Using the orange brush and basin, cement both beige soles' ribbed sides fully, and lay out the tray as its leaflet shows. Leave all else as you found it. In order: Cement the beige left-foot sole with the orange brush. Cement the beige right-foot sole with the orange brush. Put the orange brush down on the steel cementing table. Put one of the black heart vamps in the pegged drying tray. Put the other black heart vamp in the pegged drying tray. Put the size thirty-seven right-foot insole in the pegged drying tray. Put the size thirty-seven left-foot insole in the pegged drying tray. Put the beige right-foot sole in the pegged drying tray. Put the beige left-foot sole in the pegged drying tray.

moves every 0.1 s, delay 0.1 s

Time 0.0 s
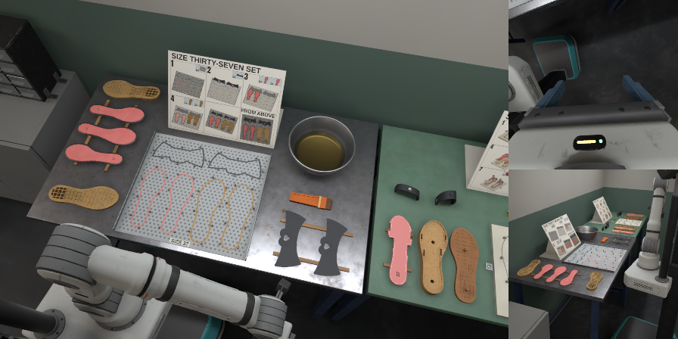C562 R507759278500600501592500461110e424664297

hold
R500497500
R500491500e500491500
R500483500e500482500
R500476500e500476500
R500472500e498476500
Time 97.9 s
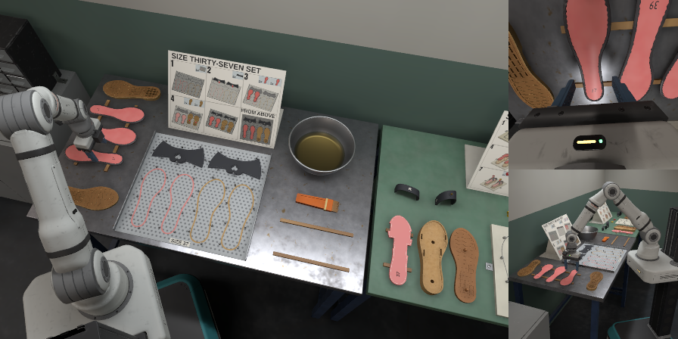C562 R359801434500600500520500598070e375672376

R498518497
R499518498
R500516498
R500513499
R500508500
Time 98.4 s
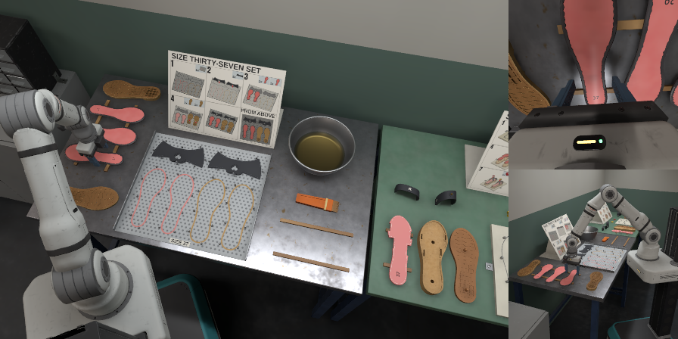C562 R358810433500600500520500598070e373676380

hold
hold
hold
hold
R500499500500500500465
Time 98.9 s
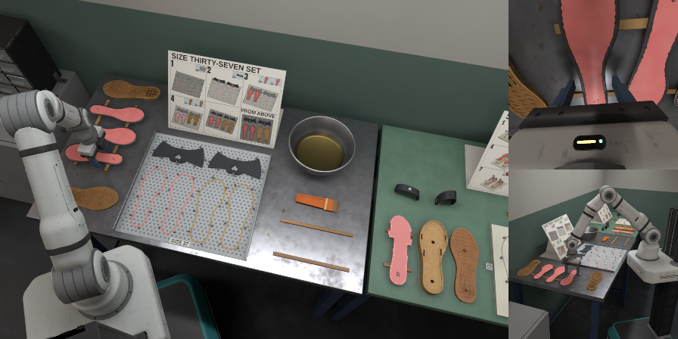C562 R358811433500600500520500598070e373677381

hold
hold
hold
hold
hold
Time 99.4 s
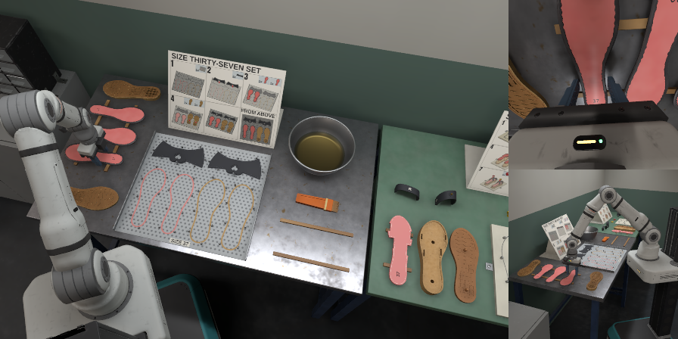C562 R358811433500600500520500598049e373677381

hold
hold
R500490500
R501480499501501500500
R506471494501507500500
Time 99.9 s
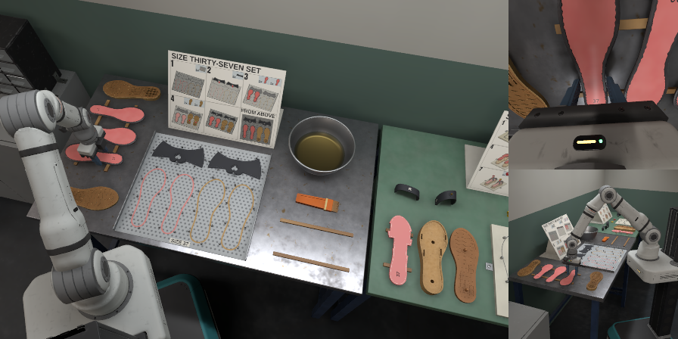C562 R358807433500600500520500598049e374674379

R513469487500515500500
R519478482500522501500
R523489479499526500500
R524497477499527500500
R524498477500528500500
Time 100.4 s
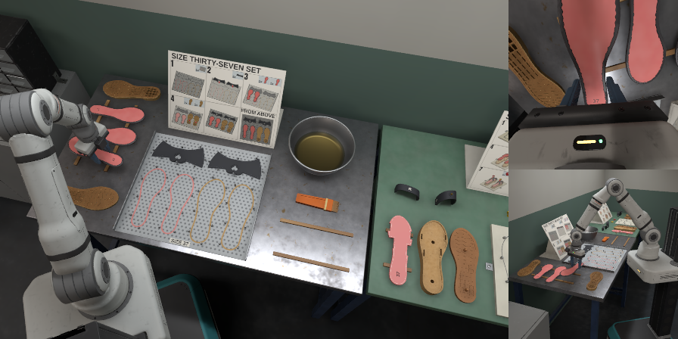C562 R368798424500600500555500584049e380665370

R525499476500528500500
R525498477500528500500
R524499477500528500500
R524499477500528500500
R525499477499527500500
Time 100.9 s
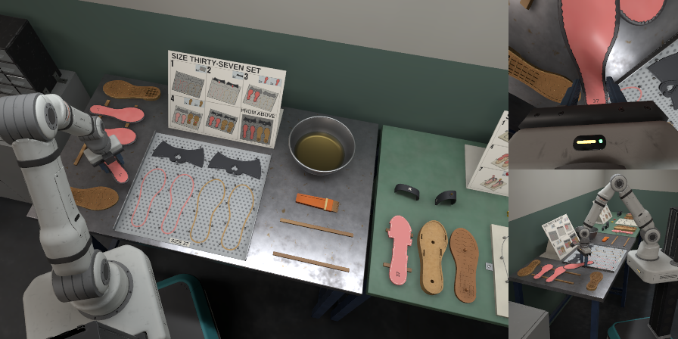C562 R379798413500600500586500551049e387659364

R525498477499527500500
R525498477500528500500
R524498477500528500500
R524499477500527500500
R523499479499526499500
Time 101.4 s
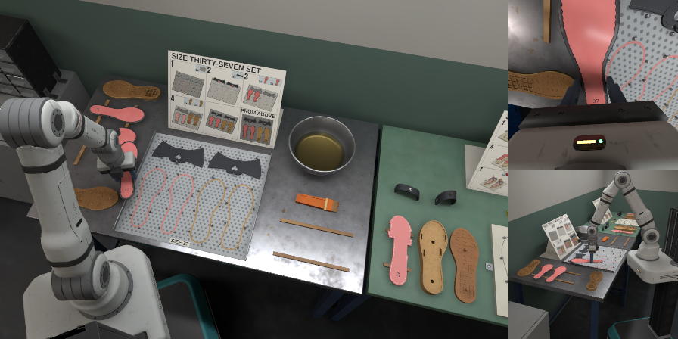C562 R393797401499600500600501499049e394655359

R518499483499521499500
R512499488500514500500
R506499494500507500500
hold
R500500500
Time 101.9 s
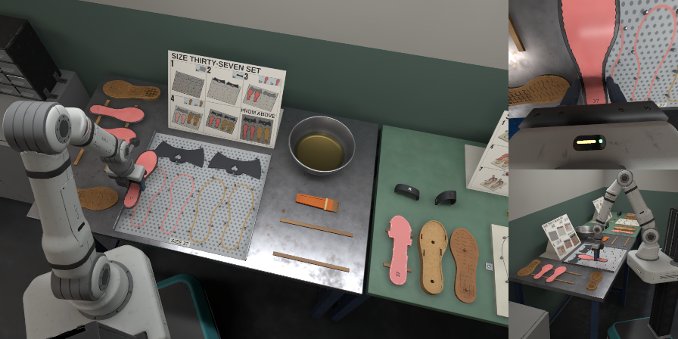C562 R399797396500600500597500477049e397654356

hold
hold
B492500500
B481500500
B474500500
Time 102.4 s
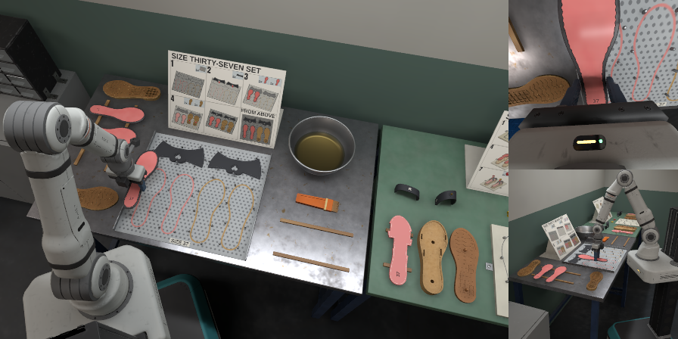C562 R399797394500600499597500477049e398654353

B476500500
B486500500
hold
hold
hold
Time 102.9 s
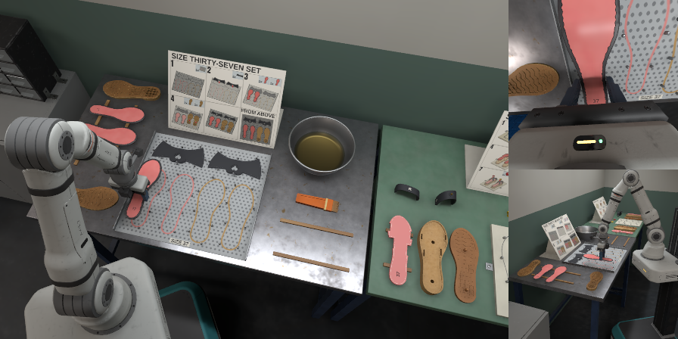C562 R402797387500600499597500477049e401654347

hold
hold
hold
R501509499
R501519498
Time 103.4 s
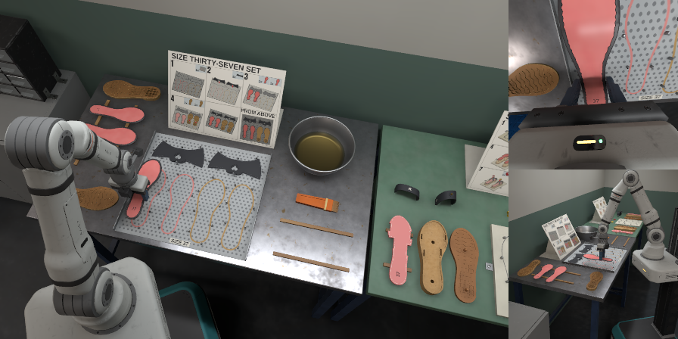C562 R403798386500600500597500477049e401655348

R501527498
R501528499
R501524499
R500517500
R500510500
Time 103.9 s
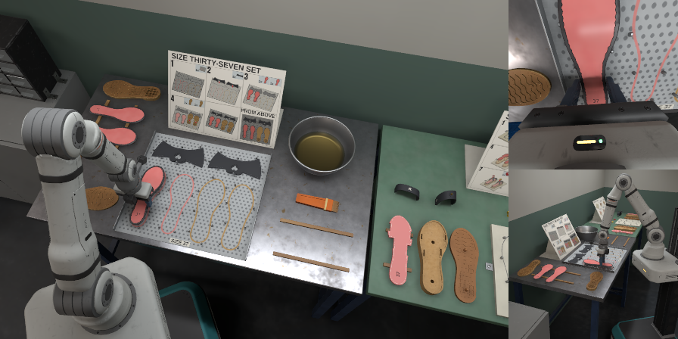C562 R403810386500600499597500477049e402663360

R500505499
hold
R500500500
hold
hold
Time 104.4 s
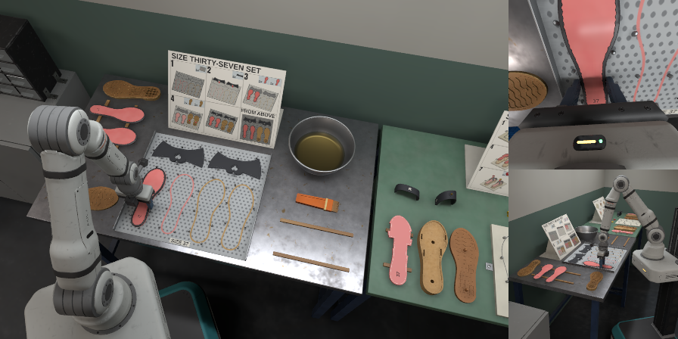C562 R403812386500600500597500477049e402664361

R500500500500500500511
hold
hold
hold
hold
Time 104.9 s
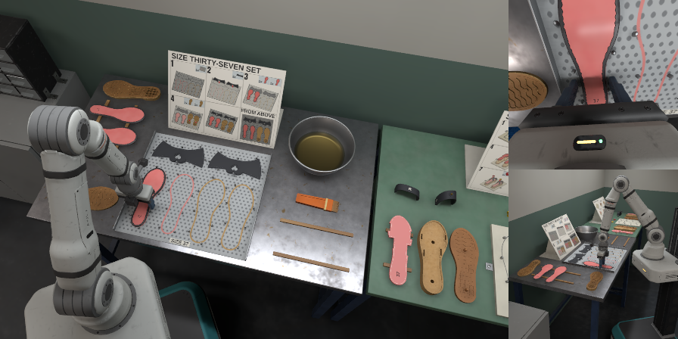C562 R403812386500600500597500477060e402664361

hold
R500489500
R500479501500501500514
R496470509500504500500
R492469520500509500500
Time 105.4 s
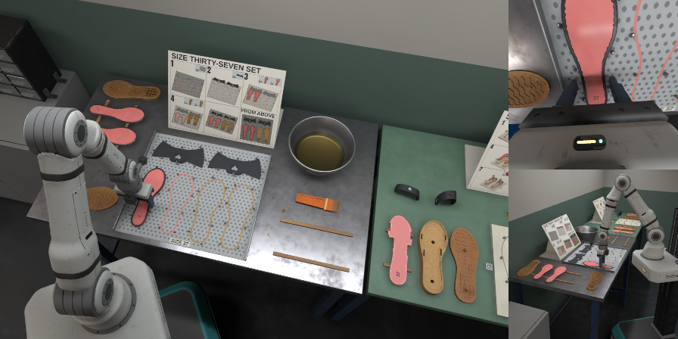C562 R403805387500600500597500475064e401659355

R486479535500515500500
R483491545500520500500
R480499550500522500500
R479499552500522500500
R479499551500522500500
